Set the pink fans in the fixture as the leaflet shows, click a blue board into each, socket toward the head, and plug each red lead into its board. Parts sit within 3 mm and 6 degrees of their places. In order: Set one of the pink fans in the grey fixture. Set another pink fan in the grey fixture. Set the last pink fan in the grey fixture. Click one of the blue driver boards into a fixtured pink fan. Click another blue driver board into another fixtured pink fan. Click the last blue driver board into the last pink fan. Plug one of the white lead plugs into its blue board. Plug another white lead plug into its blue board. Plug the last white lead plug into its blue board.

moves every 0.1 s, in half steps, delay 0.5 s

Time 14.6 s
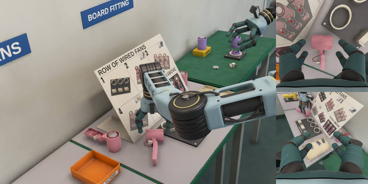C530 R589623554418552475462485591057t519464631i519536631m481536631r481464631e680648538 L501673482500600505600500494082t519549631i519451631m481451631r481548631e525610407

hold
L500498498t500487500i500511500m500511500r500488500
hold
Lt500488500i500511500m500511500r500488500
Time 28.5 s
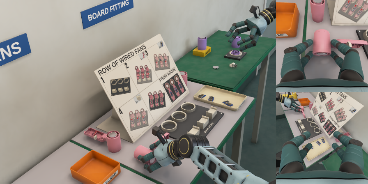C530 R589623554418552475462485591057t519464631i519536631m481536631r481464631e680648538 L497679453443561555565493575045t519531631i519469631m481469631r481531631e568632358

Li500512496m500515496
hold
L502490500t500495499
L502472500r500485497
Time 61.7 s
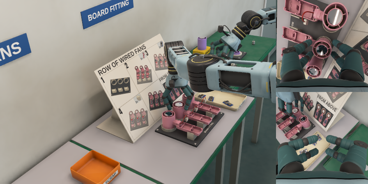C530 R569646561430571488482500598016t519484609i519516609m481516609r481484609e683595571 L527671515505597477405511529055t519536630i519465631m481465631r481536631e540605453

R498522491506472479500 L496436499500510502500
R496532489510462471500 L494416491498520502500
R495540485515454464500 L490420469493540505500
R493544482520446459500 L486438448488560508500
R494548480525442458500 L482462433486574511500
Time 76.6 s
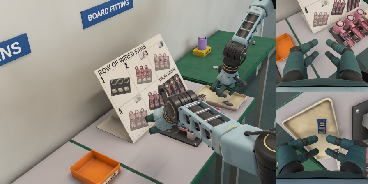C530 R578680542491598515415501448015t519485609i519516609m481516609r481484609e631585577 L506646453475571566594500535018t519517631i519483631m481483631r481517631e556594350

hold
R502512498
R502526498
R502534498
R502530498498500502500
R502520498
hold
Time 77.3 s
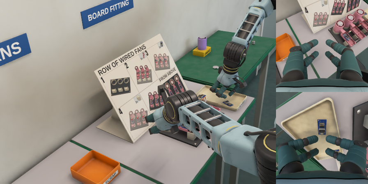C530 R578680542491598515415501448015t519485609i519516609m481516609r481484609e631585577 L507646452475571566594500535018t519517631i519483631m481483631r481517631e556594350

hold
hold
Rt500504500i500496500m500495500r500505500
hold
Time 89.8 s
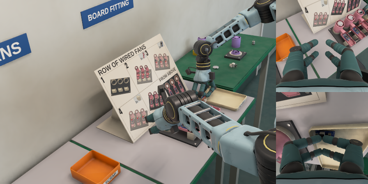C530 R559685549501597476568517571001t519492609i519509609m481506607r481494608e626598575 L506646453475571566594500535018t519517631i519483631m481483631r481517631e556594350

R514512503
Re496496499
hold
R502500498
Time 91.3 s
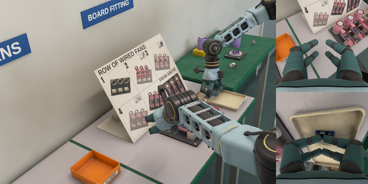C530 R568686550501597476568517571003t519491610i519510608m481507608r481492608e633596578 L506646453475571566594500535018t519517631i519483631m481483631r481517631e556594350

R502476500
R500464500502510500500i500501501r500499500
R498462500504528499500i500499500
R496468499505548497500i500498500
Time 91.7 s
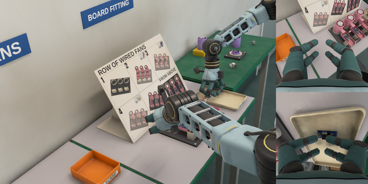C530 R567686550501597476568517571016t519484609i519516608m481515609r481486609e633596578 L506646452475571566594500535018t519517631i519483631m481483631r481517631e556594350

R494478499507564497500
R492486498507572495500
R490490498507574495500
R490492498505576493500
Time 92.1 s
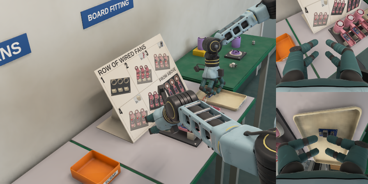C530 R567682550500597476571517569018t519484609i519518609m481515609r481484609e635594578 L506646453475571566594500535018t519517631i519483631m481483631r481517631e556594350

R490490498505576493500e488490500
R490490498505578493500e486488497
R490490498503578493500e481488494
R490492500502578492500
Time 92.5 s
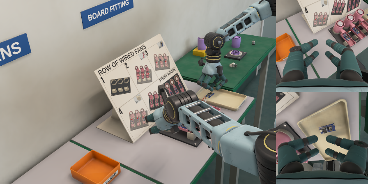C530 R566678550494598482592512538016t519484609i519516609m481515609r481484609e637593578 L507646453475571566594500535018t519517631i519483631m481483631r481517631e556594350

R490492500502576490500
R490496500500572492500
R490504498500566492500
R494516499499552494500
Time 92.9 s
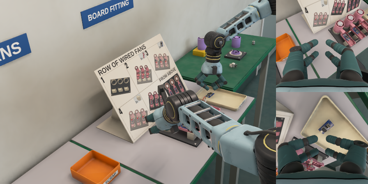C530 R563676550492599489599507487016t519484609i519516609m481515609r481484609e635591578 L506646453475571566594500535018t519517631i519483631m481483631r481517631e556594350

R498528500501532496500
R500530500500516498500
hold
R502508500
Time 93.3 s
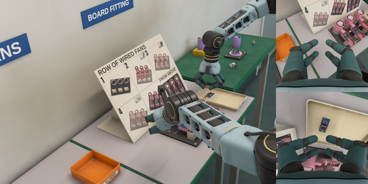C530 R561676550493599493586503449016t519484609i519516609m481515609r481484609e631590577 L506646452475571566594500535018t519517631i519483631m481483631r481517631e556595350

hold
hold
hold
hold
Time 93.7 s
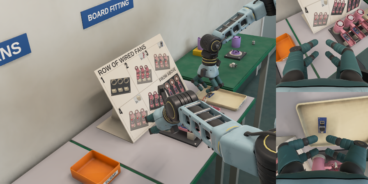C530 R561680550494600494575500434016t519484609i519516609m481515609r481484609e629592576 L506646452475571566594500535018t519517631i519483631m481483631r481517631e556595350

hold
R506510503
R509522506498500500500
R509530506
R505530505
R504522503
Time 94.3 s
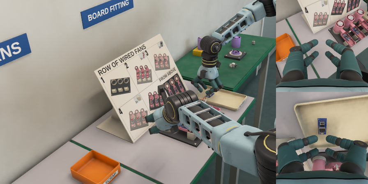C530 R561681551494600494575500433016t519484609i519516609m481515609r481484609e629592576 L506646452475571566594500535018t519517631i519483631m481483631r481517631e556595350

hold
hold
hold
Rt500505500i500495500m500495500r500505500
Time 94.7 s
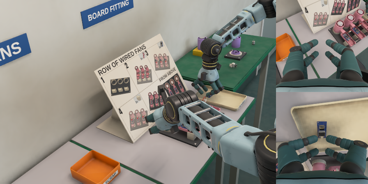C530 R562685551495600493574499433016t519484609i519516609m481515609r481484609e629594576 L506646453475571566594500535018t519517631i519483631m481483631r481517631e556595350

hold
Rt500505500i500495500r500505500
Rt500500499i500500501m500495500r500505500
Rt500499500i500501500m500495500r500505500
Rr500505500
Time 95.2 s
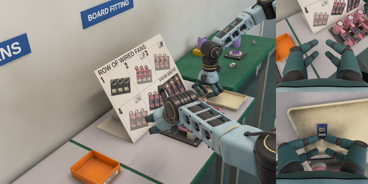C530 R562687552495600493575499433014t519485609i519515609m481515609r481485609e629595576 L506646452475571566594500535018t519517631i519483631m481483631r481517631e556595350

Rm500496500r500505500
Rt500502499i500496498m500498498r500502498
R502496498t500503498i500495497m500498497r500502497
R502482498t500503498i500494497m500497497r500502497
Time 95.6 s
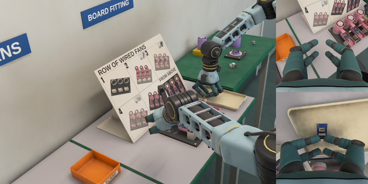C530 R562687552495600493575499433009t519488609i519513610m481508609r481491609e629595576 L507646452475571566594500535018t519517631i519483631m481483631r481517631e556595350

R502462498500498500500r500503498e506478503
R502430490500488500500t500503499m500497498r500503498
R504404480500476500500t500503498i500495497m500496497r500504497
R505394462500456500500t500504498i500494497
R506400448500438500500i500493496m500495497r500505496
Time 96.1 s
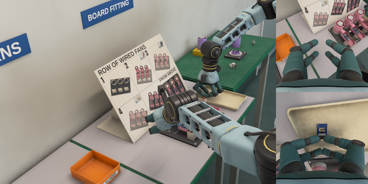C530 R562686551495600493575499433006t519489608i519511608m481506608r481494608e629595576 L506646452475571566594500535018t519517631i519483631m481483631r481517631e556595350

R506426438500426498500
R507452432500420498500t500505497i500492495m500494496r500506496
R507474432500418498500e466486487
R507488432498418500500t500506496i500491494m500493495r500507495e460490484
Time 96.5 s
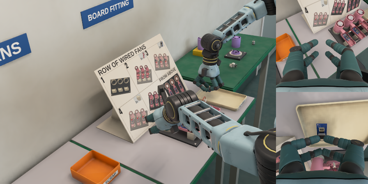C530 R562674549495600493580500440006t519489609i519511608m481506608r481494608e632588577 L506646453475571566594500535018t519517631i519483631m481483631r481517631e556595350

R507494432498420500500
R507500432498420500500
R507504432500420500500
R507512432500420500500
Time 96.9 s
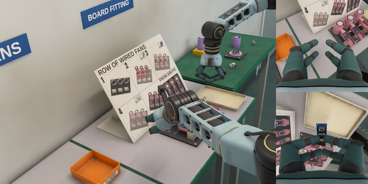C530 R563661539499600492598500480006t519489609i519511609m481506607r481494608e628584576 L506646452475571566594500535018t519517631i519483631m481483631r481517631e556594350

R507522432500420502500
R506536438500424502500
R499552453498438502500
R489562473498454500500
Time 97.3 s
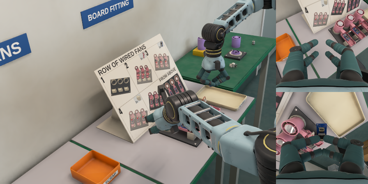C530 R563661527503600492595499530006t519489609i519511609m481505607r481494608e621584573 L506646452475571566594500535018t519517631i519483631m481483631r481517631e556594350

R483558495498474500500e471526480
R480544506i500490493m500493495
R488524510
hold
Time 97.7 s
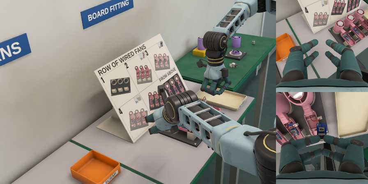C530 R564665515506600495571500571006t519489609i519511609m481505607r481494608e612587568 L506646452475571566594500535018t519517631i519483631m481483631r481517631e556594350

hold
hold
hold
hold
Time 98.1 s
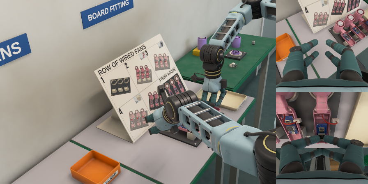C530 R561675514508600495559500581006t519489609i519511609m481505607r481494608e608591565 L506646452475571566594500535018t519517631i519483631m481483631r481517631e556595350

hold
R499504506
R495508507500502498500
R495514507
R499516504
R502520502
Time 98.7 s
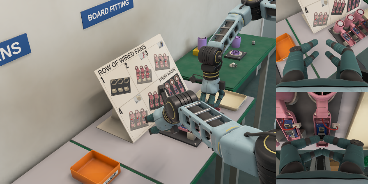C530 R560675514507600495559500581006t519489609i519511609m481505607r481494608e608591565 L506646452475571566594500535018t519517631i519483631m481483631r481517631e556595350

R504522501
R504528501
R504532501
hold
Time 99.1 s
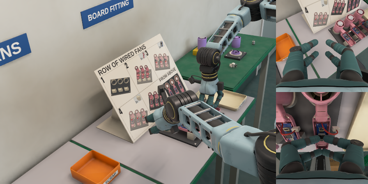C530 R559677515508600495560499580006t519489609i519511609m481505607r481494608e607592565 L506646452475571566594500535018t519517631i519483631m481483631r481517631e556595350

hold
R504518503
R504508503
R504500503
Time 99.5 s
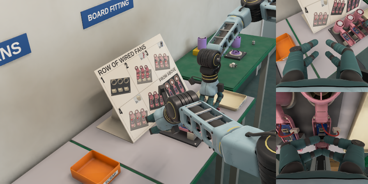C530 R559679515506600496560500580006t519489606i519512606m481505607r481494608e607593565 L507646452475571566594500535018t519517631i519483631m481483631r481517631e556595350

R504494503
hold
R504496501
hold
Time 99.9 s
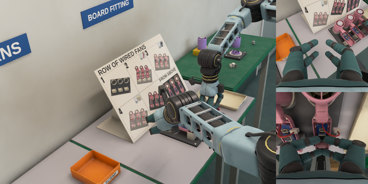C530 R559678515507600496560500580006t519489606i519511607m481505607r481494608e607593565 L507646452475571566594500535018t519517631i519483631m481483631r481517631e556595350

hold
hold
Rt500504498i500495497m500496498r500504498
R502500500t500500499i500500499m500501500r500501500
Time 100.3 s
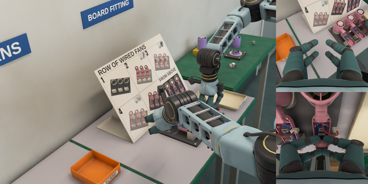C530 R559678515508600495560499580006t519488609i519511609m481505607r481494608e607593565 L506646452475571566594500535018t519517631i519483631m481483631r481517631e556595350

Rt500498500i500502500m500502500r500498500
Rt500495500i500505500m500504499r500496499
Rm500507499r500492499
Rt500498500m500507500r500493500
Ri500502500m500506501r500494501
hold
R504492499m500502501r500498501 L504500503498504500500
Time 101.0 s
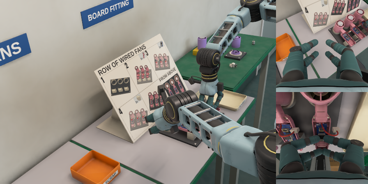C530 R559678515508600495560499580008t519487608i519511609m481507608r481493608e607593565 L506646452475571566594500535018t519517631i519483631m481483631r481517631e556595350

R504478499 L507500507494512499500
R507458505501496504500 L511504514487522495500
R511438516506490509500 L514506521479534494500
R517430538513478519500 L519508530471546494500
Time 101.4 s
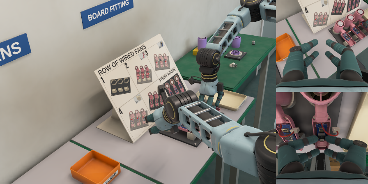C530 R559678515508600495560499580015t519484609i519516609m481514608r481485608e607593565 L506646452475571566594500535018t519517631i519483631m481483631r481517631e556595350

R520434565518466532500 L524510535466558495500e424472565
R522444586521458541500 L527510540462564497500e417466580
R524450596519454547500 L528510542461566501500e419462592
R526454599517452548500 L528512542460564505500
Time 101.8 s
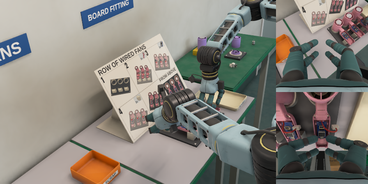C530 R560672516506600496558500582015t519484609i519516609m481516609r481484609e610589566 L508647454484576564597500524018t519517631i519483631m481483631r481517631e552594352

R526454599515450550500 L530512543460564508500
R524456598512450551500 L531512541461564513500
R524458596508452553500 L531512541462566517500
R522460594505454550500 L531512541465566522500
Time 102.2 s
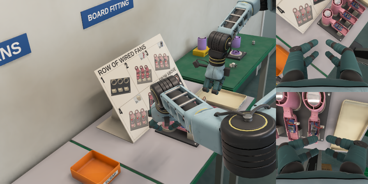C530 R562662527487599505541500591015t519484609i519516609m481516609r481484609e626582575 L511649460504587550600500492018t519517631i519483631m481483631r481517631e538588365

R520462585501460545500 L531514541469566524500
R517470571499466538500 L531514539470564527500e480476602
R512476551499476528500 L531514539472564529500e488474602
R508484532499484518500 L531514539475564532500e495474597
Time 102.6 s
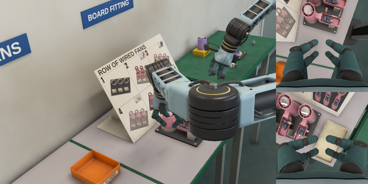C530 R566653547452588503507501600015t519484609i519516609m481516609r481484609e659587579 L517652467514597520586498450018t519517631i519483631m481483631r481517631e528583383

R503492515 L532514537479564535500
R501496504 L532514537484566538500
L532516535488566538500
L534518533492566539500
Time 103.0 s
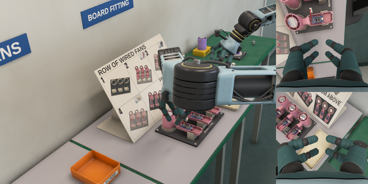C530 R569647558434575491487501599015t519484609i519516609m481516609r481484609e681594572 L522655473504600500564498423018t519517631i519483631m481483631r481517631e524579401

L534518533494564540500
L532518533498564540500
L532520533503564539500
L531524530507562536500
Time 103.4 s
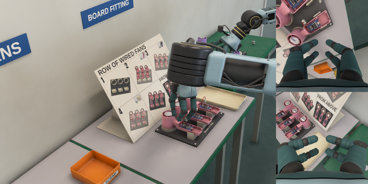C530 R569646562431571487482500598015t519484609i519516609m481516609r481484609e683595571 L527657480480598491529497404018t519517631i519483631m481483631r481517631e525576416

L527526528510558533500
L515528525509546526500
L499526524507530518500
L490520518504516509500
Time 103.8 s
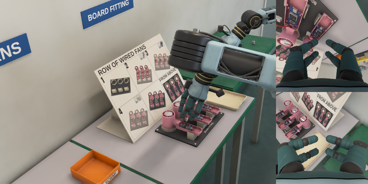C530 R569646562431571487482500598015t519484609i519516609m481516609r481484609e683595571 L532661487455589501491496401018t519517631i519483631m481483631r481517631e527574428

L490512508
hold
hold
hold
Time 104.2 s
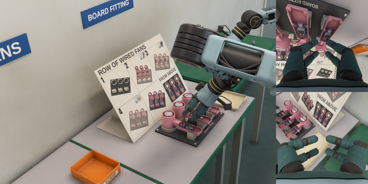C530 R569646562431571487482500598015t519484609i519516609m481516609r481484609e683595571 L536665492442579522460496409018t519517631i519483631m481483631r481517631e529576434

hold
R500498498
hold
hold
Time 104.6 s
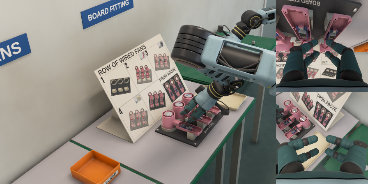C530 R569646562431571487482500598015t519484609i519516609m481516609r481484609e683595571 L534667495441577526456496410018t519517631i519483631m481483631r481517631e529577434

hold
hold
R499498494 L499498496
hold
hold
L501500496
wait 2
L493504505
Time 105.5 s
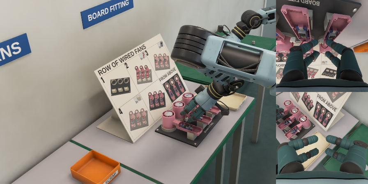C530 R569646561431571487482500598015t519484609i519516609m481516609r481484609e682595571 L534667494441577526456496410018t519517631i519483631m481483631r481517631e529576434

L486508509502498498500
L479510514
L479508512
L486504508
L493502503
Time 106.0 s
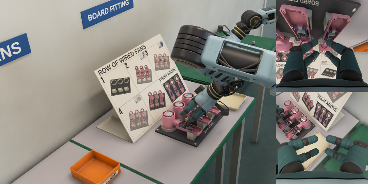C530 R569646561431571487482500598015t519484609i519516609m481516609r481484609e682595572 L534667494441577526456496410018t519517631i519483631m481483631r481517631e529577434

hold
hold
hold
hold
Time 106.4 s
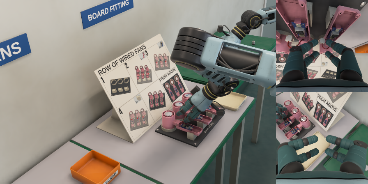C530 R569646561431571487482500598015t519484609i519516609m481516609r481484609e682595572 L530669497442577526457497410018t519517631i519483631m481483631r481517631e529578434

Lt500496500i500505500m500505500r500495500
hold
Lt500496500i500505500m500505500r500495500
Lt500495500i500505500m500505500r500495500
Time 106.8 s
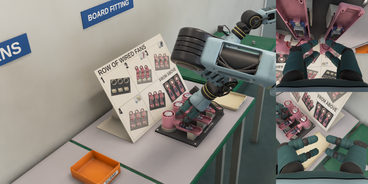C530 R569646561431571487482500598015t519484609i519516609m481516609r481484609e682595571 L530669497442577526457497410018t519517631i519483631m481483631r481517631e529578434

Lt500501500i500501500m500505500r500495500
Lt500501500m500505500r500495500
Li500500499m500505500r500495500
Lm500505500r500495500
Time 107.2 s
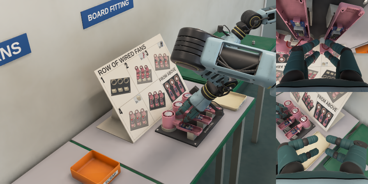C530 R569646561431571487482500598015t519484609i519516609m481516609r481484609e682595572 L530669497442577526457497410011t519513631i519487631m481487631r481513631e529578434

Lm500505500r500495500
Lm500506500r500494500
Lt500493497i500510496m500512494r500489494
Lt500478489i500531482m500532477r500468477
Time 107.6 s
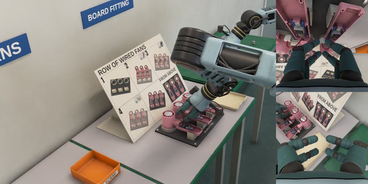C530 R569646561431571487482500598015t519484609i519516609m481516609r481484609e682595572 L530669497442577526457497410011t519514631i519487631m481493631r481507631e529578434

Lt500468478i500544463m500545456r500455456
Lt500466475i500547456m500547449r500453449
L503498496500504498500t500467476m500546449
L503498496503510496500t500468477
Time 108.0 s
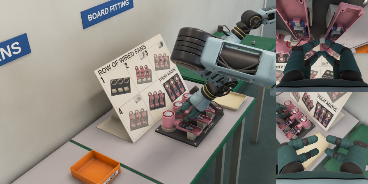C530 R569646561431571487482500598015t519484609i519516609m481516609r481484609e682595572 L530669497442577526457497410009t519513631i519487631m481494633r481506633e529578434

L501496494505520493500
L502494490508530489500
L501494484508532489500
L503494476508526491500
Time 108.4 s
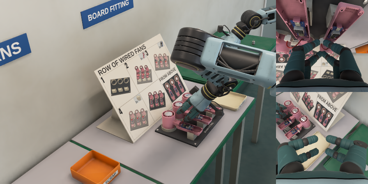C530 R569646561431571487482500598015t519484609i519516609m481516609r481484609e682595572 L530669497442577526456497410004t519509629i519489630m481496631r481505631e529578434

L499496471505518493500
L494498466
L487500471
L481502480
